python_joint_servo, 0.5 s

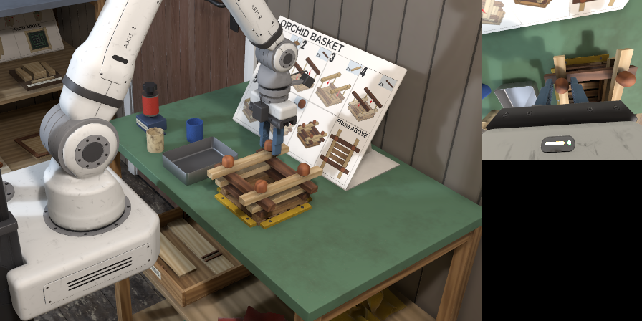R joints 2 24 121 0 36 -1, 501 -13 92, 0 0 -100, -2 -100 0, 34. Torso joints 492. Base. Camera -320 -975 828, 52 68 -53, 81 -59 3
arm.servo_j([0.029, 0.412, 2.108, -0.002, 0.623, -0.010])
arm.gripper.move(0.034)
torso.move(0.492)
base.move(0.000, 0.000, 0.000)

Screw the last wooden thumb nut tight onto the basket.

arm.servo_j([0.030, 0.410, 2.108, -0.001, 0.623, -1.231])
